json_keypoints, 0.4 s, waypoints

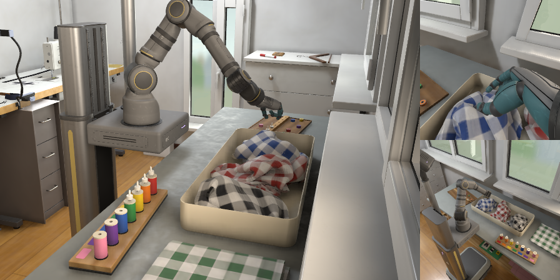R 512 121 167, -4 59 -80, 100 5 -1, 16, tips 13 19 105, 13 59 106, 6 37 62. Base. Camera 733 -1362 580, -28 91 -32, 95 30 2
{"arm": {"points": [516.5, 49.9, 263.7, 494.2, 120.3, 167.4, 530.1, 122.2, 167.2], "thumb": [12.9, 19.5, 104.6], "index": [13.2, 59.2, 105.6], "middle": [5.7, 37.0, 62.5]}, "base": [0.0, 0.0, 0.000]}

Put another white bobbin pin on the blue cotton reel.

{"arm": {"points": [510.6, 218.1, 262.5, 474.8, 284.3, 167.3, 509.5, 293.4, 167.4], "thumb": [13.1, 19.7, 104.6], "index": [13.8, 59.9, 105.7], "middle": [5.7, 37.1, 62.6]}, "base": [0.0, -0.1, 0.000]}
